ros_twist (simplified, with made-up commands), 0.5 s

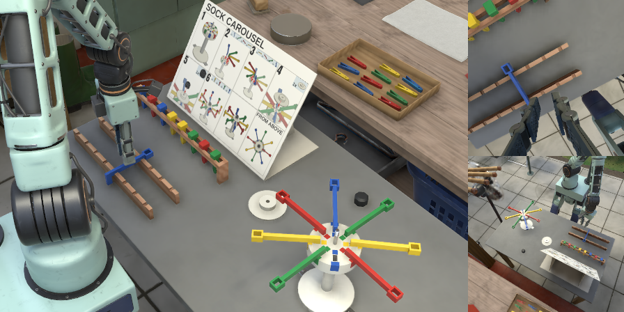R 278 279 140, 0 -1 -100, -17 -99 2, 24. Base. Camera -121 -688 1152, 41 57 -71, 82 -58 0

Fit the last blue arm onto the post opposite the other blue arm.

twist: {linear: {x: -0.029, y: 0.096, z: -0.111}, angular: {x: 0.00, y: -0.01, z: 0.43}}
gripper: {position: 0.024}
cmd_vel: {linear: {x: 0.000, y: 0.000}, angular: {z: 0.000}}
